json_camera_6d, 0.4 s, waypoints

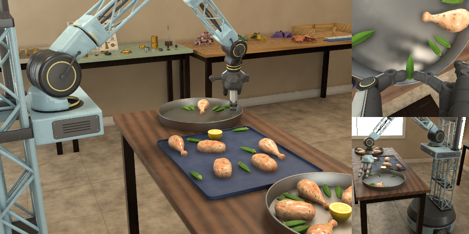R 250 -49 1879, 5 85 52, 8 -52 85, 11, tips 0 -19 158, 30 111 167, 0 15 160, -30 117 164. Base. Camera 604, -3 -95 -31
{"arm": {"position": [0.250, -0.049, 1.879], "rotation": [-0.996, 0.002, 0.093, 0.078, -0.525, 0.848], "gripper": 0.011, "thumb": [0.000, -0.019, 0.158], "index": [0.030, 0.111, 0.167], "middle": [0.000, 0.015, 0.160], "ring": [-0.030, 0.117, 0.164]}, "base": [0.000, 0.000, 0.000]}

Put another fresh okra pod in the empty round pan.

{"arm": {"position": [0.251, -0.027, 1.886], "rotation": [-0.996, 0.002, 0.092, 0.077, -0.525, 0.848], "gripper": 0.007, "thumb": [0.000, -0.018, 0.157], "index": [0.030, 0.111, 0.167], "middle": [0.000, 0.012, 0.159], "ring": [-0.030, 0.117, 0.164]}, "base": [0.000, 0.000, 0.000]}
